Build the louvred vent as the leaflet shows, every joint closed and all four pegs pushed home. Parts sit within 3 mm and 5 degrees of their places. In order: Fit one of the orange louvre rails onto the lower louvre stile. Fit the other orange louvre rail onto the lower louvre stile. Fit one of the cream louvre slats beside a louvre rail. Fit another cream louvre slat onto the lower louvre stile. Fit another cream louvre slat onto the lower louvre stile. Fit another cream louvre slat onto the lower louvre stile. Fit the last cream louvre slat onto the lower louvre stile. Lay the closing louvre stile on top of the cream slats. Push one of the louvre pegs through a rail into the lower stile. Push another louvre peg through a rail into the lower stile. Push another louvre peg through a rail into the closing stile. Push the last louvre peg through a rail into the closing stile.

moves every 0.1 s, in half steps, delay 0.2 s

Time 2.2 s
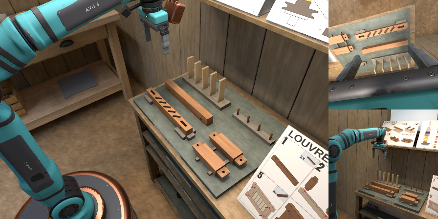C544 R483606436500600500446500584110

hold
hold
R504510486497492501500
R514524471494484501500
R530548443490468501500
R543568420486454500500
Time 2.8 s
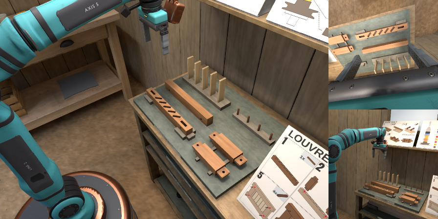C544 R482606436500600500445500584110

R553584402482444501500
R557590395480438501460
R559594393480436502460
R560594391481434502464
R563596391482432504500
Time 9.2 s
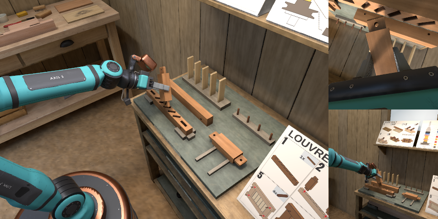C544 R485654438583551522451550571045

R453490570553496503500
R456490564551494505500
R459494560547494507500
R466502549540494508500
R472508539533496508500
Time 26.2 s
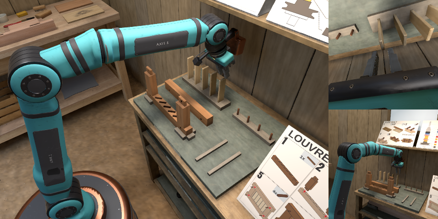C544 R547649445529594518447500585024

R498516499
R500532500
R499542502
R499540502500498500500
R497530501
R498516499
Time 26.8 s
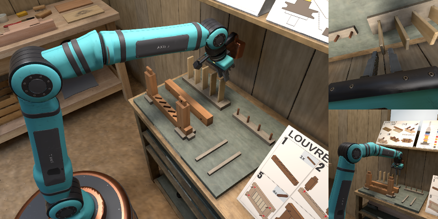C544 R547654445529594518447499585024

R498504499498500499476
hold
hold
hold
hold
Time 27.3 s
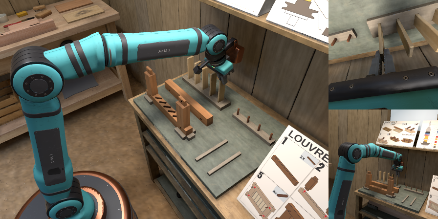C544 R547658445529594518446500584007

R498490499
R498480499
R497462498
R494446498500502500500
R482436491500508500500
R468436480500516500500
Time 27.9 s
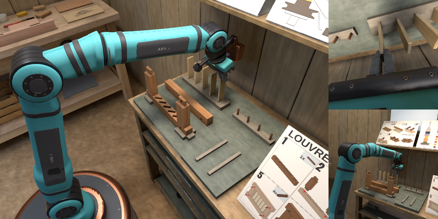C544 R547654445529594518446500584007

R445440464500526500500
R422448450500538500500
R400464441500548500500
R385478435500558500500
R372492430500564500500
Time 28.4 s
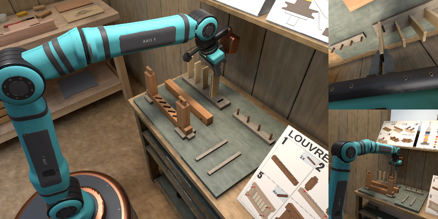C544 R537642438531594513462500593007

R365502430500566500500
R365508430498566500500
R373508435498562500500
R399506449498550502500
R428504464498536502500
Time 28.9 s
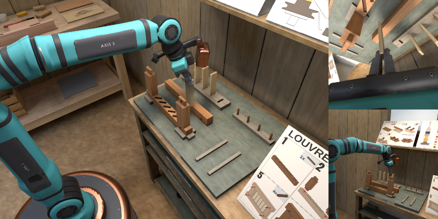C544 R509641423535594497510499600007

R463502480
R483500492
R495498497500502500500
hold
hold
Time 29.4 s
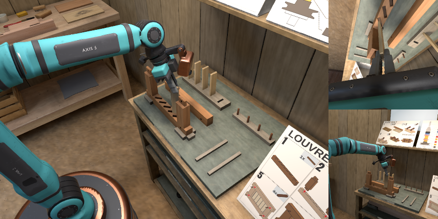C544 R497642417533594489530500595007

R498504501
R498510501
R496518501500502500500
R496524499
R496526499
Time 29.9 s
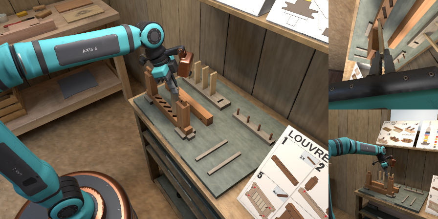C544 R497644417533594489530500595007

R497528499
R498524501
R500520500
R497512499
hold
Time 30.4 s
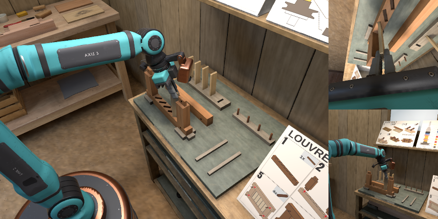C544 R497650417533594489531500595007

R497500499
hold
R498498501501500502500
hold
hold
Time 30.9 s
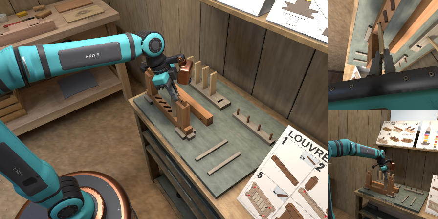C544 R497651417533594489531500595007

R497498499500500500510
R497498499500500500508
hold
hold
R498496501
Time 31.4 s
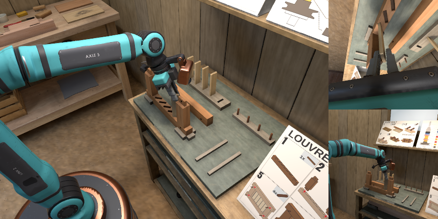C544 R497651417533594489531500595015

R498486501
R498472501
R501452502502498499500
R509438508502494499500
R530446528500482500500
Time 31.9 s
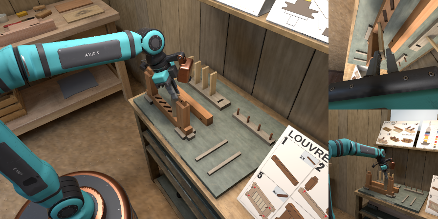C544 R497648418533594489531500595015

R556466552500466500500
R587494579500450500500
R606512597500438500509
R618524607500432500500
R619528609502428500500
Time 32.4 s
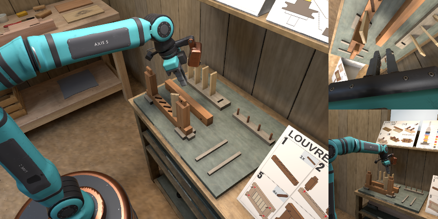C544 R508641428534594497509500600016

R615528608502430498500
R608524600502434498500
R587520581502446499500
R561514557503462499500
R532506530503478499500
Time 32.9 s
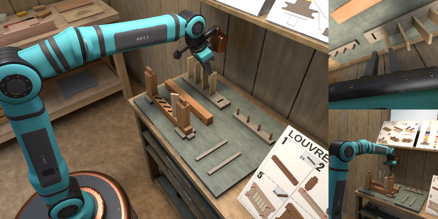C544 R533647451530594514459500591024

hold
hold
hold
hold
R498506499
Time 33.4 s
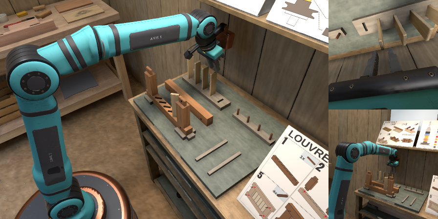C544 R539648457528594519447499585024

R498516499
R498532499501500498500
R500542500
R498540499
R498532499
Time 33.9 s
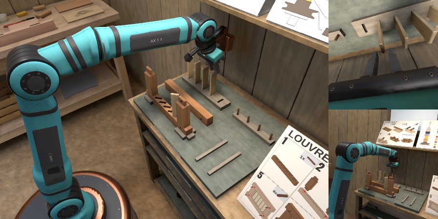C544 R539652457529594519447499585024

hold
R498506499499500497476
hold
hold
R498496499500500500500
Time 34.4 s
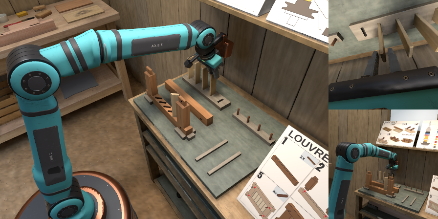C544 R539658457530594519447500585011

hold
R498490499
R498480499
R498462499
R495446497
R483438489500506500500
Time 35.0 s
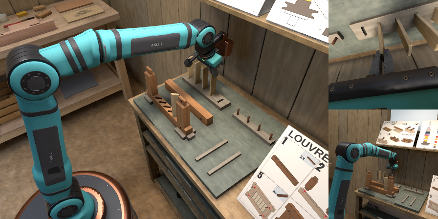C544 R539656457530594519447500585007

R468436480500514500500
R445440464500528500500
R425450449500538500500
R403464435500550500500
R390478427500558500500
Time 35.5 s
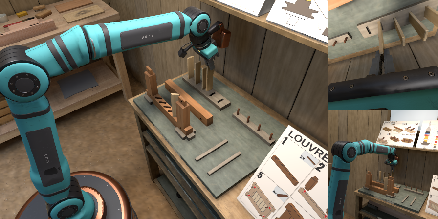C544 R533644453532594516456500590007

R380492421499564502500
R375502416500568502500
R375506416500568502500
R382508422498564500500
R404506439498550500500
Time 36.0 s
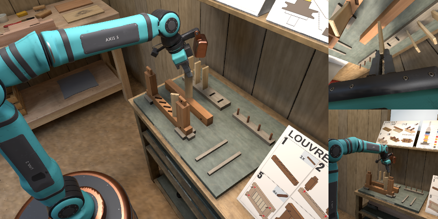C544 R509641436535594501500499600007

R432504456498536502500
R463502476
hold
R495500497500502500500
hold
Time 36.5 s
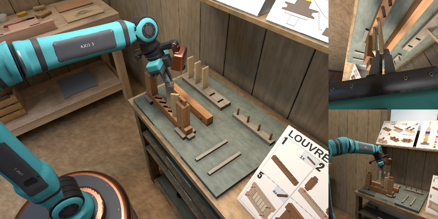C544 R492642425533594490531500595007

hold
R499500498
R499506498
R501516497501498502500
R502522499
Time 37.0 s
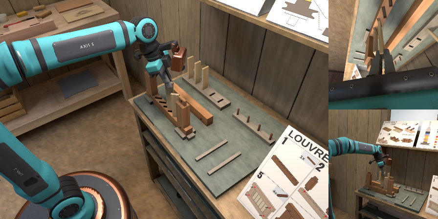C544 R492643425533594490531499595007

R502524499
R500522500
R499522498
R499522498
R499522498
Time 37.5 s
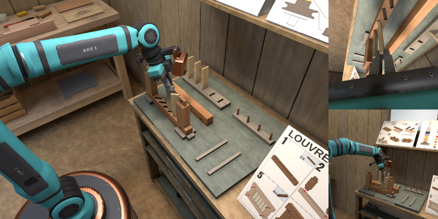C544 R493648425532594490530500595007

R499518498
R499510498
hold
R500504500500500500500
hold
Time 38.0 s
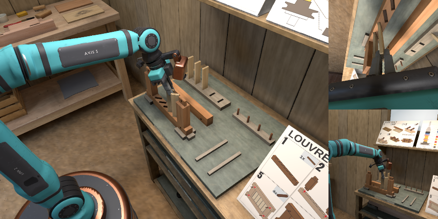C544 R493651425532594490530499595007

hold
R499506498
R499508498
R499510498
R500512500
hold
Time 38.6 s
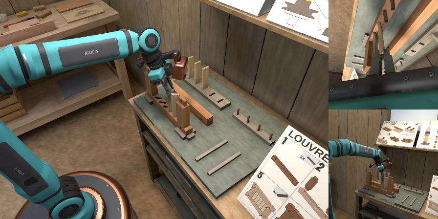C544 R493651425532594490530499595007

hold
R499506498501500502510
R497500499501500502508
R497492499
R497480499502500499500
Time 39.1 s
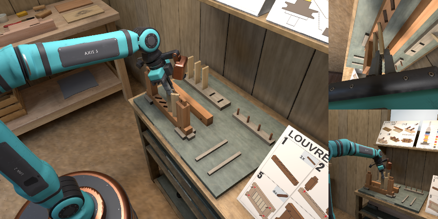C544 R493652425532594490530500595016

R497462499
R501446502
R508438512500492500500
R524446528499482498500
R550470554499468498500
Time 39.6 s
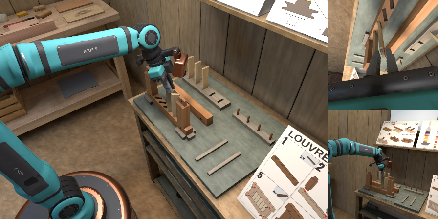C544 R493647425532594491530499595015

R571492578499456498500
R589510597500444500500
R596520605500438500509
R600522609500436498500
R600524608502436498500
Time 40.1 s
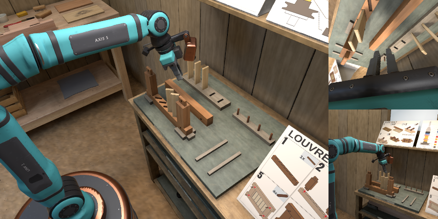C544 R504641438534594498506500600015

R596522606502438498500
R588522597502444499500
R569516577501456498500
R546510553501468498500
R524502528
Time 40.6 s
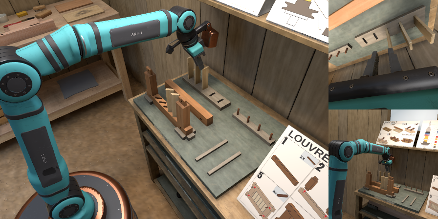C544 R526647461531594513459500591024

R509500512503492499500
hold
hold
hold
R498506499
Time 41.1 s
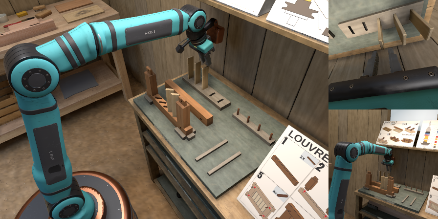C544 R532648468529594518447500585024

R498516499
R499532497
R499542497
R499542497
R498532499
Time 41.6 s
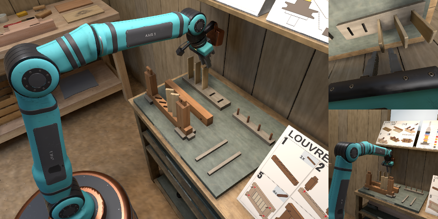C544 R532652468529594518447500585024

R498516499
R497506498500500500476
hold
R498498499
hold
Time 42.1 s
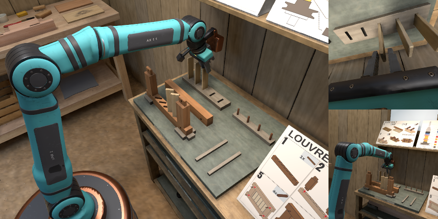C544 R532658468529594518447500585011

R500496500
R498488499
R498478499
R497462498
R495448497
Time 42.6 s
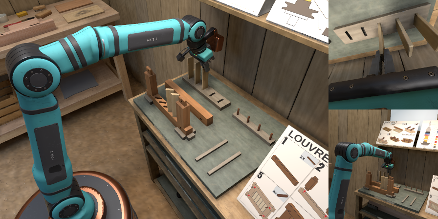C544 R532657468529594518447500585007

R483438489501506498500
R469434478501516498500
R446440462500528500500
R425450447500538500500
R407466431500548500500
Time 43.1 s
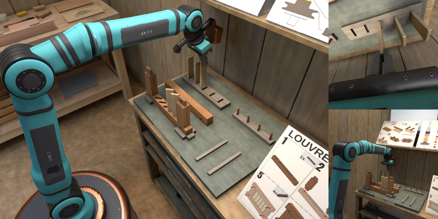C544 R529646466530594517451500587007

R394478418500556500500
R389492407499564502500
R383502403499568502500
R384506402498568502500
R391508408498564500500
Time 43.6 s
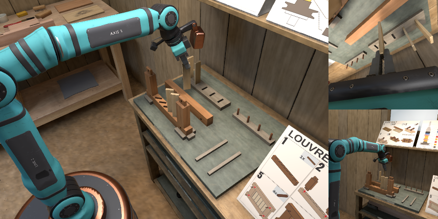C544 R508640450535594505489499599007

R414506426498550500500
R438504449498536502500
R467502473
R486500487499508502500
hold
